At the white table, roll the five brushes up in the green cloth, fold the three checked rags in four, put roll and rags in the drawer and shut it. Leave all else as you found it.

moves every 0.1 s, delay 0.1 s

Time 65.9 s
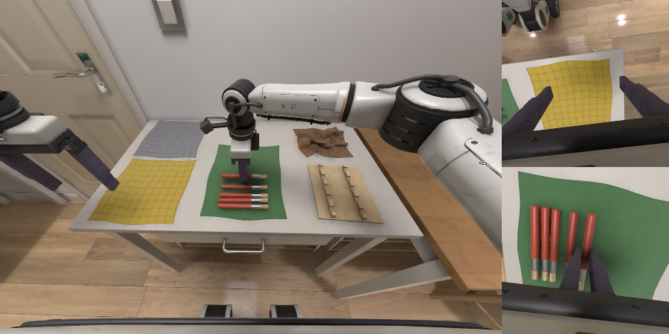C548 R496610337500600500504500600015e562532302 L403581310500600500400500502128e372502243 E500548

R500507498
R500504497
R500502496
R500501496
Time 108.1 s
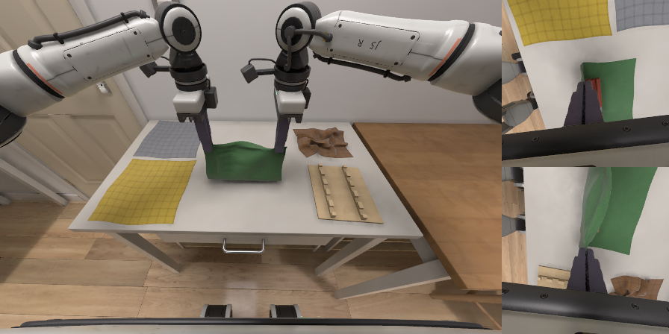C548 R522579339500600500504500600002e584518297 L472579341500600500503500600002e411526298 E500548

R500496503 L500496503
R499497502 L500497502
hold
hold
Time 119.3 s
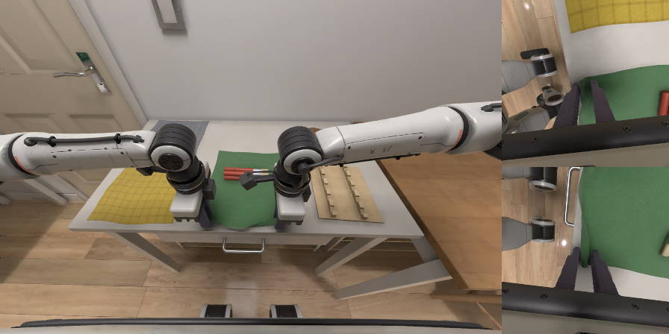C548 R521612300500600500503500600022e594530295 L471612302500600500503500600022e397542291 E500548

R500490501 L500490500501501500500e499492500
R500486501 L499487501e499492500
R500485503 L499486502e499493500
R500486509 L500487508e500494501
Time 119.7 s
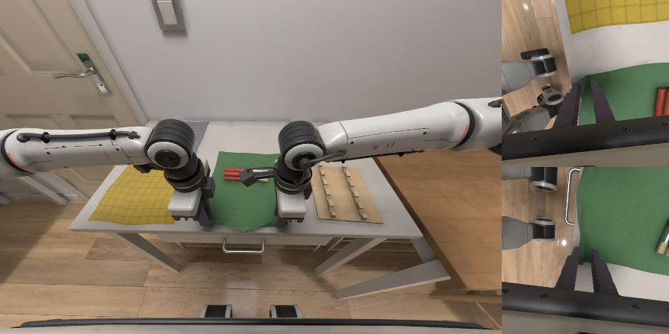C548 R521609301500600500503500600022e594529294 L471609302500600501504499600022e396540291 E500548

R500489517 L501489517e504495503
R501493527 L501493528e507495505
R501496536 L501496537
R502498541 L502498541
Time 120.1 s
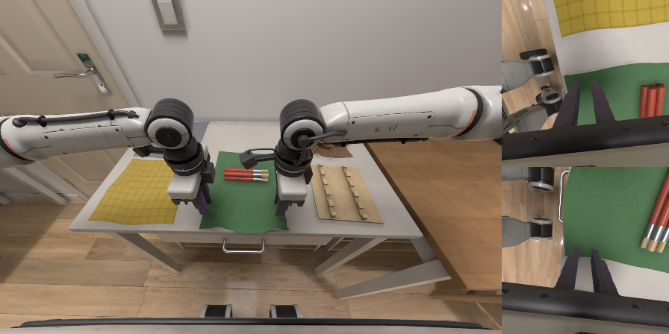C548 R521604310500600500503500600022e594527295 L471604312500600500504500600022e399537293 E500548

R502499543 L502498543
R501499543 L501499543
R501498543 L501499543
R502498543 L502498543
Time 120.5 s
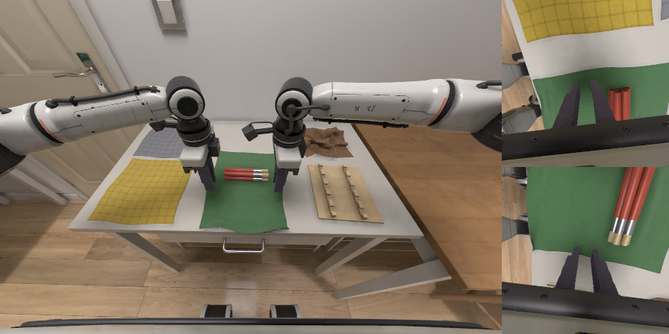C548 R522603326500600499503501600022e590528296 L472603328500600500504500600022e404537296 E500548

R502498543 L502498543e520496509
R502498543 L502498544e523496509
R501499543 L501498543e527498510
R501500541 L501500541e529499509
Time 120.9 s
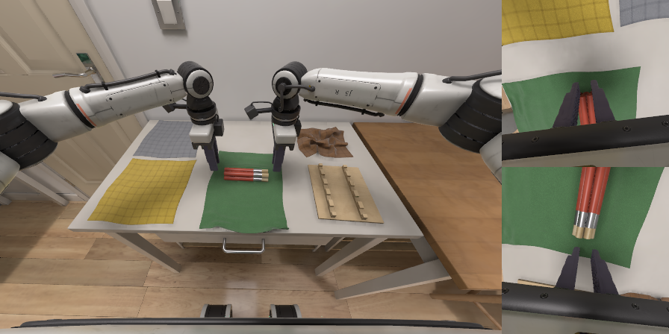C548 R523602345500600499503501600022e582529299 L472602347500600499504501600022e414536300 E500548

R501502537 L502502538e529499507
R501505530 L503506531e529502506
R501509523 L503509524e525503504
R501509518 L502509518
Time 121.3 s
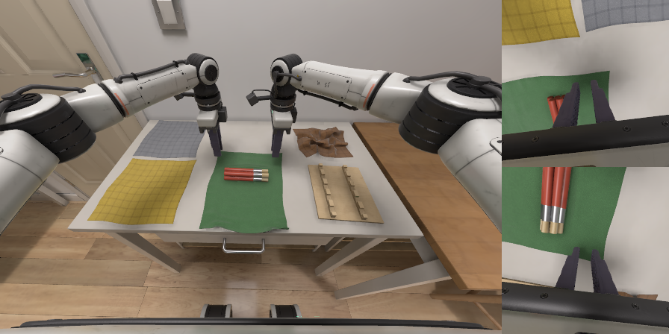C548 R524603361500600499503501600022e569532302 L473603363500600499504501600022e428537303 E500548

R500509513 L501508513
R500505508 L501505508
R500502503 L501503504
hold
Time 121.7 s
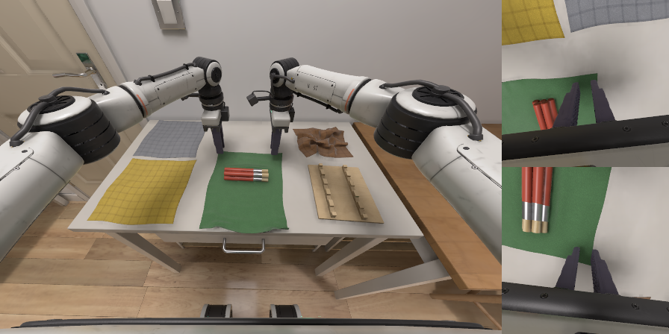C548 R524606367500600500503500600022e562534302 L474606369500600500504500600022e436538304 E500548

hold
hold
R500501500
R501502500 L500501501
R502504500 L501504501
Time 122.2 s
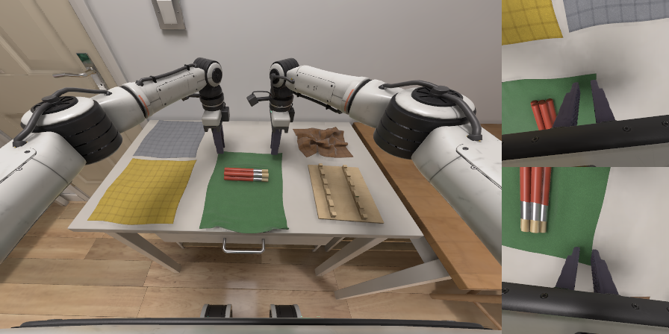C548 R524607367500600500503500600022e562534302 L474607369500600500504500600022e436538304 E500548

R503506499500501501500 L502506501
R503508499 L502508502500499499500
R503509499 L502509502
R502509499 L501509501
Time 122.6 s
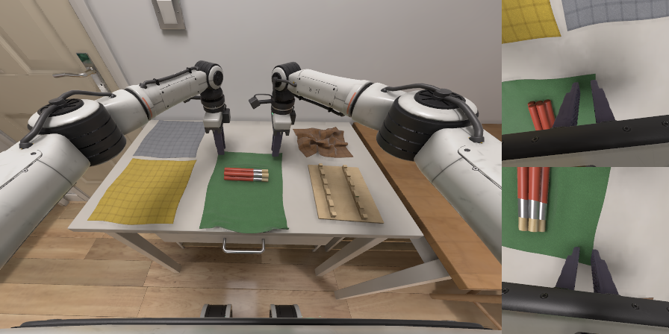C548 R525609367500600500504500600022e564536302 L475610370501600500503500600022e438540304 E500548

R501508500 L500508501
R500506500 L500506501
R500504500 L500504500
R500502500 L500503500
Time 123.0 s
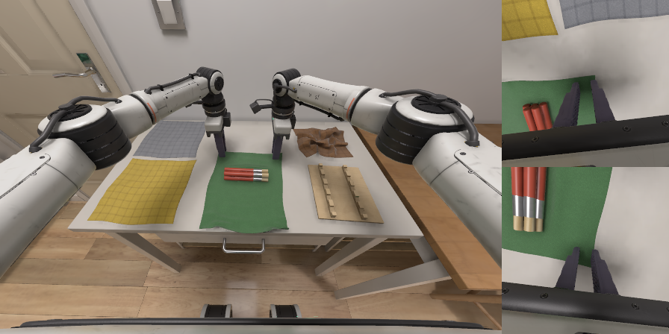C548 R526612367500600500504500600022e565537302 L475612370501600500503500600022e439541304 E500548

R500501500
hold
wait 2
R500501500 L500501500
R500502500 L500502500
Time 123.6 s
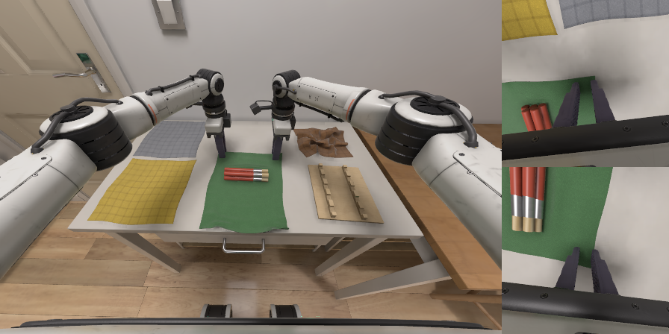C548 R526613367500600500504500600022e565538302 L475613370501600500503500600022e439541304 E500548

R500503500 L500503500
R500503500 L500503500
R500504500 L500504500
hold
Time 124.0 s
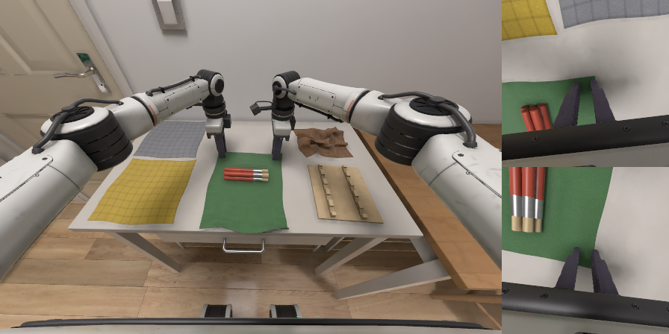C548 R526614367500600500504500600022e564538303 L475614371501600501503499600022e439542305 E500548

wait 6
R500503500500500500492 L500504500500500500492
hold
R500504500
L500504500499500500494
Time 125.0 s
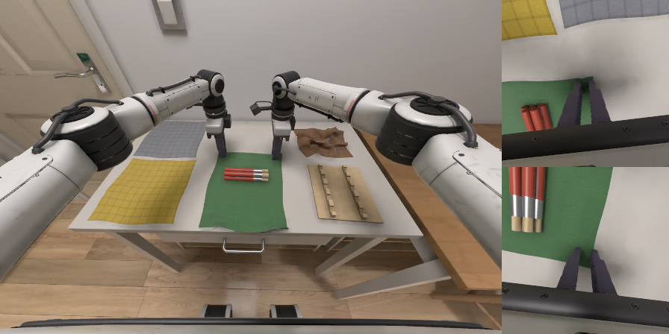C548 R526613367500600501504499600015e565538303 L475614371500600501503499600014e439542305 E500548

R500504500499500500494
L500504500500500500497
R500503500500500500497
hold
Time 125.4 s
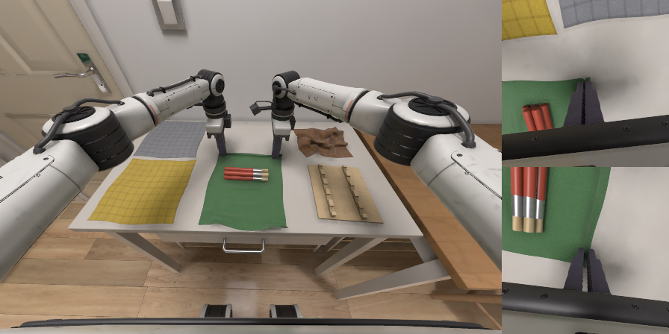C548 R526613367500600500504500600002e564538303 L475614371500600501503499600003e439542305 E500548

R500504500500500500497
L500504500499500500497
hold
hold
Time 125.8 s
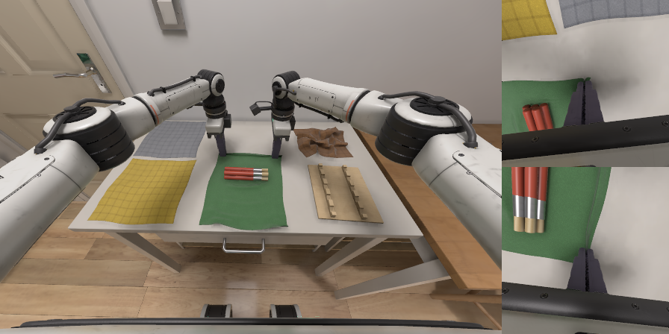C548 R526613367500600501504499600002e565538303 L475614371500600500503500600002e440542305 E500548

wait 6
L500505500
hold
L500504500
hold
hold
hold
R500503500 L500504499500500500500
L500503499
R500500499501500500500 L500501497501500500500
R500498498502500500500 L500498496502500500500
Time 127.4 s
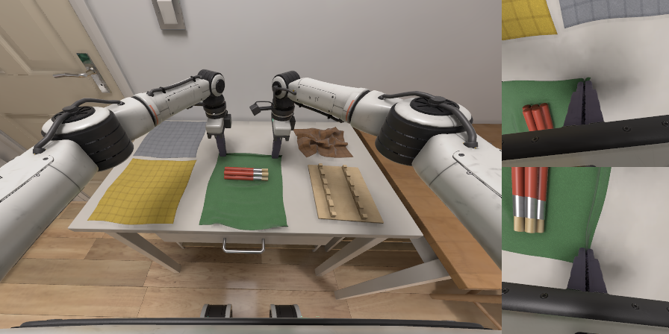C548 R526613367500600501504499600002e565538303 L475614370500600501503499600002e439542304 E500548

R500494497503500500500 L499495494503500500500
R500491496503499499500 L500492493504500500500
R500491495504499499500 L500490493504500500500
R499492494504500500500 L500491493504500499500
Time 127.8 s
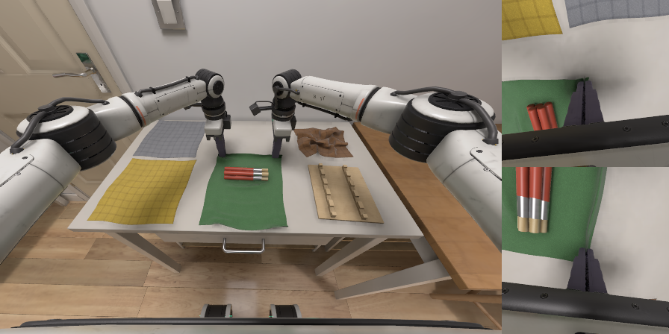C548 R526611365500600505503495600002e570536302 L475612368500600506503494600002e431541304 E500548

R500491493504500500500 L500491493504500499500
R500491493504500500500 L500491493504500500500
R500492492504500500500 L500491492504500500500
R500492493504500500500 L499492492504500500500
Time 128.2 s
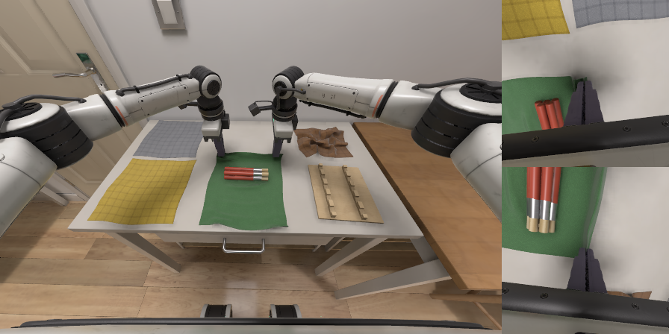C548 R525607362501599512503488599002e577532301 L475607365501599512503488599002e423539302 E500548

R500491493504500500500 L499492493504500500500
R500491492504500500500 L500492493504500500500
R500492493504500500500 L500492493504500500500
R500492493504500500500 L500492492504500500500
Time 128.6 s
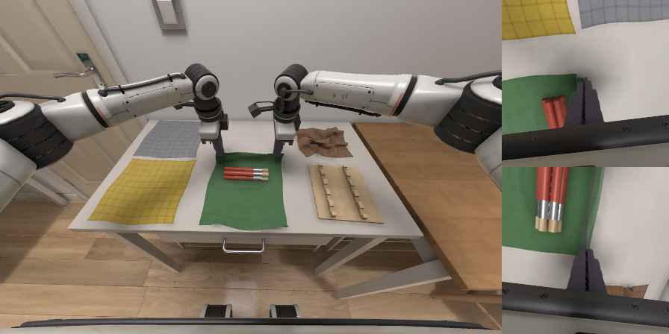C548 R525603359501598518503482598002e582529299 L475604361501598519503481598002e417537301 E500548

R500493492505500500500 L500492492505500500500
R500493491505500500500 L500493492505500500500e488493496
R500494491505500500500 L500495491505500500500
R500495491506500500500 L500495491506500500500
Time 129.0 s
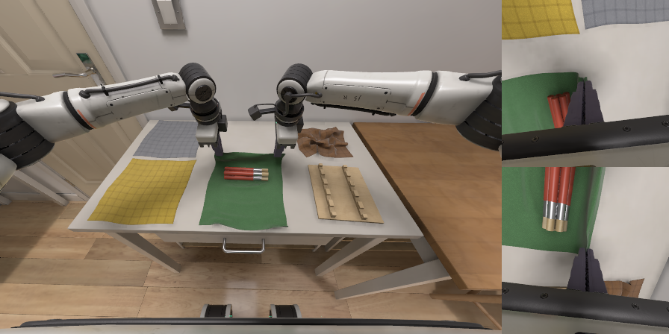C548 R525600356501597526503474597002e587526297 L475600358501597526503474597002e411535299 E500548

R500496491506500500500 L499496490506500500500
R500495490505500500500 L499495490505501500500
R500496490505500500500 L500496490505501500500
R500497490506500499500 L500497491506500500500
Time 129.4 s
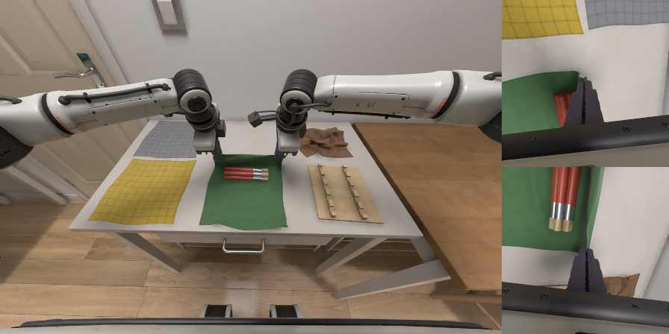C548 R525598351501594534503466594002e591525295 L475598354501594534503466594002e406534297 E500548

R500498491507500499500 L500498491507500500500
R500499491507500500500 L500499491507500500500
R500502490507500500500 L500502490506500500500
R500503490507500500500 L499503490507500500500
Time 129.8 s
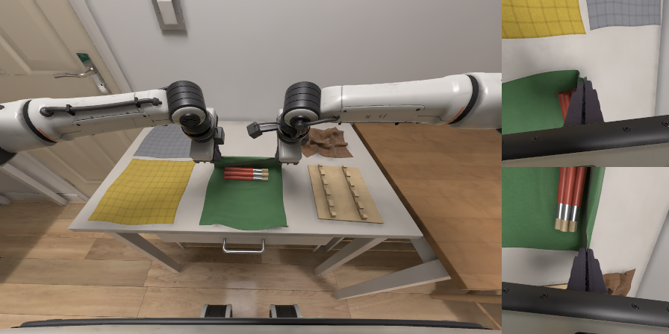C548 R525597347502590543502457590002e594523294 L475597349501590544503456590002e403535295 E500548

R499503491507500500500 L499504491507500500500
R500503491507500500500e501498499 L500503491507500500500
R500504491507501500500 L500503491507500500500
R500504491507500500500 L500504491507500500500
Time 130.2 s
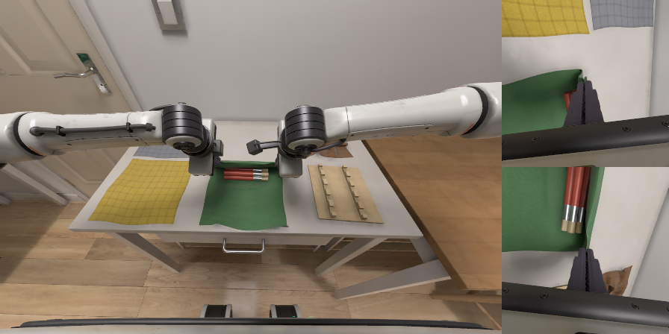C548 R525598343502585553502447585002e596523293 L474598345502585553503447585002e400536293 E500548

R500506492507500499500 L500506492507500500500
R500507493507500499500 L500507492507500500500
R499507493506500500500 L499507493507500500500
R499507492506500500500 L499507493506500500500
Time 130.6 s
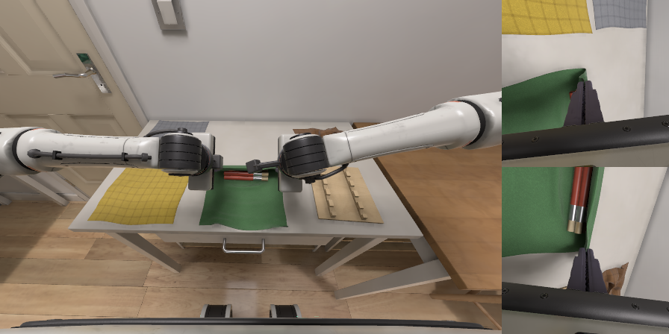C548 R525601339502578562502438578002e595525294 L474601341502578562503438578002e399539292 E500548

R500508493507500500500 L500508493506500500500e501506500
R500508494507500500500 L500508494507500500500e501507500
R501508495506500500500 L500508495507500500500e502509500
R500508496506500500500 L500508496506500499500
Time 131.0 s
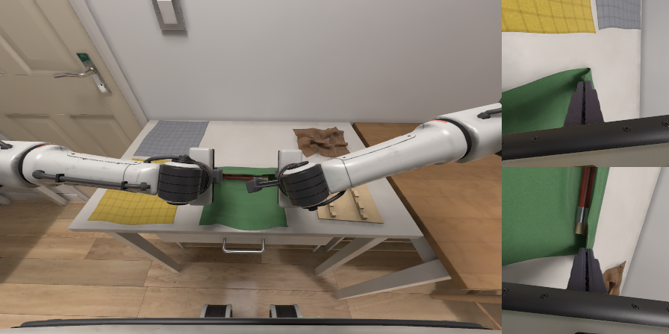C548 R525604336502571570502430571002e593530295 L474605338502571571503429571002e399544292 E500548

R500508497506500500500 L500508497506500500500
R500507498505500500500 L500507498505500500500
R500505499503500500500 L501505499503500500500
R500502499
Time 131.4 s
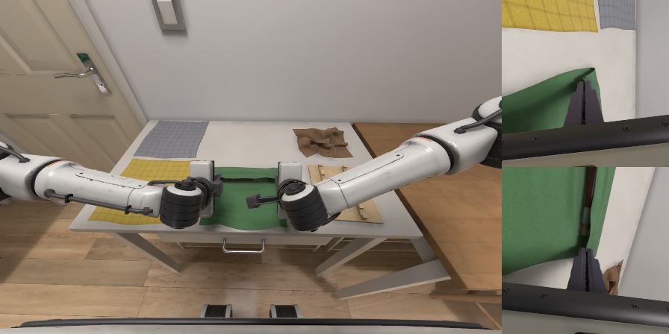C548 R525607335502566575502425566002e591534296 L474607337503565576502424565002e399547292 E500548

hold
hold
hold
hold
